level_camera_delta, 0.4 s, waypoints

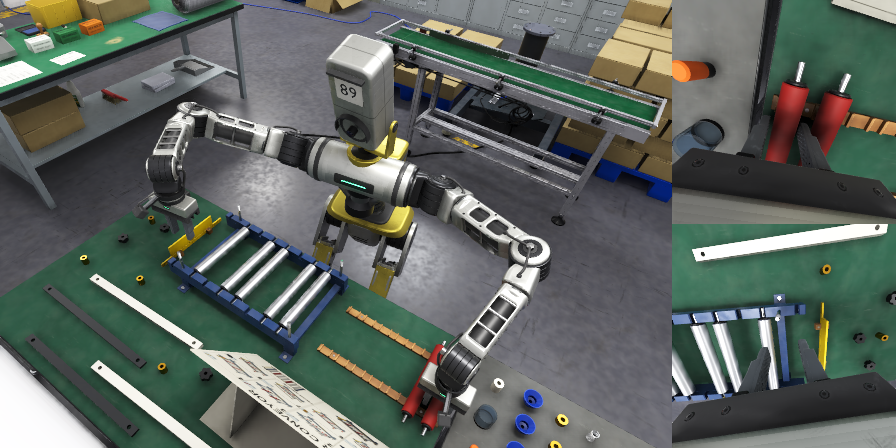R -365 811 754, 0 100 0, -91 0 42, 39. L 283 974 380, 0 100 0, -84 0 55, 39. Base. Camera 997, 3 71 70, 100 -5 0

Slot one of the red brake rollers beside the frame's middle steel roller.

R500500500 L499501500500500500461 B500500500
